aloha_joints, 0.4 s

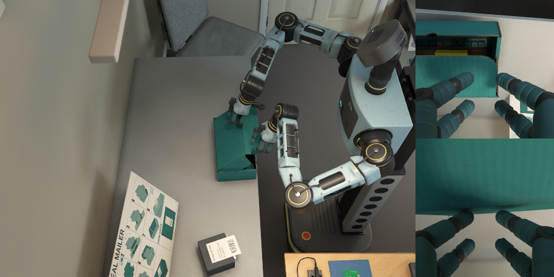R joints 93 37 -99 105 71 -76 -17, 525 -111 1000, 34 -1 -94, 2 100 0, 23, tips 19 -19 131, 19 20 131, -19 20 131, -19 -20 131. L joints 69 25 -76 120 51 -105 -2, 432 37 1020, 41 3 -91, -7 100 1, 23, tips 18 20 131, 19 -20 131, -19 -20 131, -19 20 131. Torso joints 757. Base. Camera 549 916 2409, 5 -55 -83, -100 -2 -5
[1.203, 0.439, -1.321, 2.097, 0.882, -1.824, -0.028, 0.21, 0.018, 0.020, 0.131, 0.019, -0.020, 0.131, -0.019, -0.020, 0.131, -0.019, 0.020, 0.131, 1.616, 0.637, -1.731, 1.829, 1.232, -1.320, -0.299, 0.21, 0.019, -0.019, 0.131, 0.019, 0.020, 0.131, -0.019, 0.020, 0.131, -0.019, -0.020, 0.131, 0.757, 0.000, 0.000, 0.000]

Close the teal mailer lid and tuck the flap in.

[1.221, 0.300, -1.495, 1.970, 0.801, -1.718, 0.080, 0.20, 0.018, 0.020, 0.131, 0.019, -0.019, 0.131, -0.019, -0.020, 0.131, -0.019, 0.019, 0.131, 1.600, 0.669, -1.739, 1.835, 1.228, -1.281, -0.365, 0.21, 0.019, -0.020, 0.131, 0.019, 0.019, 0.131, -0.019, 0.020, 0.131, -0.019, -0.021, 0.131, 0.756, 0.000, 0.000, 0.000]
